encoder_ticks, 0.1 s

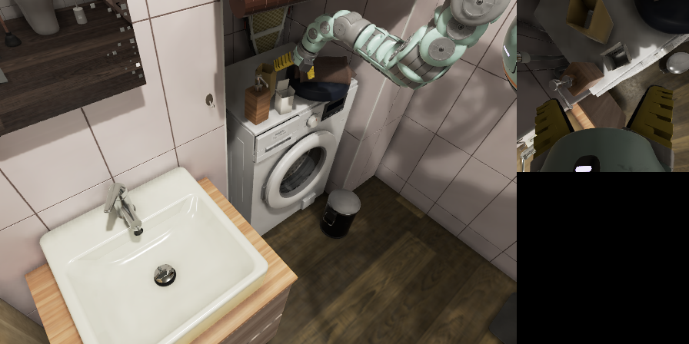R joints 2 8 30 17 57 -26 37, 633 -238 208, 39 -9 -91, -78 -56 -28, 87. Torso joints 840. Camera 332 711 815, 25 -61 -75, -90 -44 5
2066,2134,2387,2244,2699,1754,2470,87,840

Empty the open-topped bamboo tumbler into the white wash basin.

2031,2143,2385,2222,2646,1777,2337,87,840
